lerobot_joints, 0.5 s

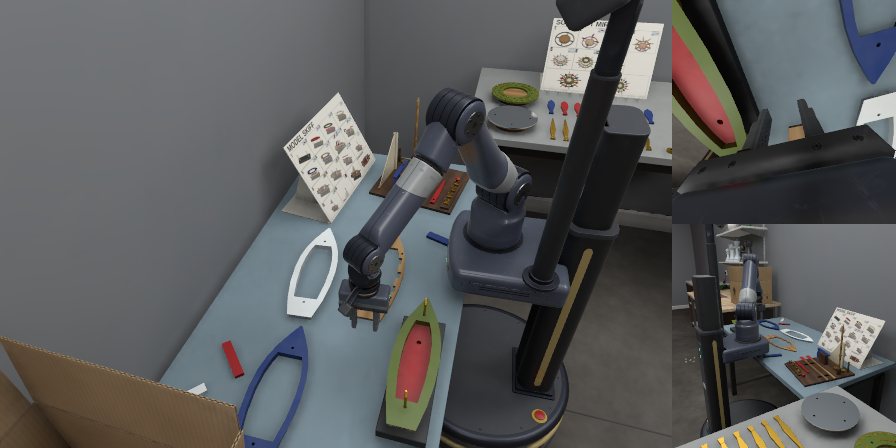R joints -54 45 83 1 52 142, 345 393 861, -1 1 -100, 100 3 0, 40. Torso joints 478. Base. Camera 182 1120 1788, 22 -74 -64, -97 -26 -4
{"j1.pos": -53.7, "j2.pos": 44.7, "j3.pos": 82.7, "j4.pos": 0.6, "j5.pos": 52.3, "j6.pos": 141.9, "grip.pos": 36, "t1.pos": 478.3, "forward.pos": 0.0, "left.pos": 0.0, "turn_left.pos": 0.0}

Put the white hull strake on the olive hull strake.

{"j1.pos": -36.8, "j2.pos": 49.2, "j3.pos": 80.3, "j4.pos": 0.4, "j5.pos": 50.5, "j6.pos": 123.6, "grip.pos": 36, "t1.pos": 478.3, "forward.pos": 0.1, "left.pos": -0.1, "turn_left.pos": 0.0}
